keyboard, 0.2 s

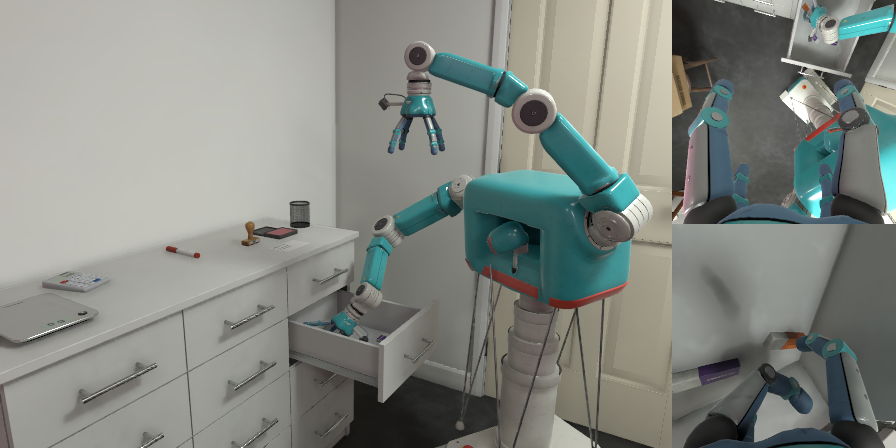R -36 750 1477, -64 76 -7, -76 -65 -8, 62, tips 0 24 85, 27 0 123, 0 99 106, -27 0 123. L 200 98 1236, 0 100 0, -40 0 92, 126, tips 0 73 123, 73 0 123, 0 -73 123, -73 0 123. Camera 782, 0 23 97, 100 0 0

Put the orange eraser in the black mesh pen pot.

R> f4 s1 e1
